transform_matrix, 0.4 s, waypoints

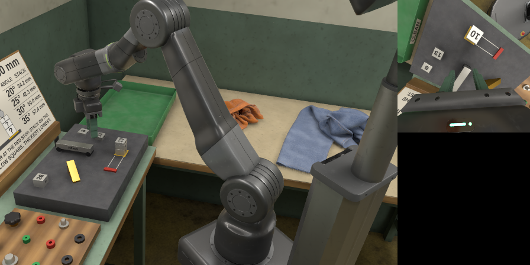R 621 155 88, 0 -1 -100, -98 17 0, 42. Base. Camera -383 552 745, 65 -55 -52, -60 -80 8
matrix: -0.174 -0.985 0.001 0.621 -0.985 0.174 -0.007 0.155 0.007 -0.002 -1.000 0.088; gripper: 0.042
base: 0.000 0.000 0.000

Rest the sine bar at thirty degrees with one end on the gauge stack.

matrix: -0.595 -0.804 0.003 0.644 -0.804 0.595 0.000 0.191 -0.002 -0.002 -1.000 0.081
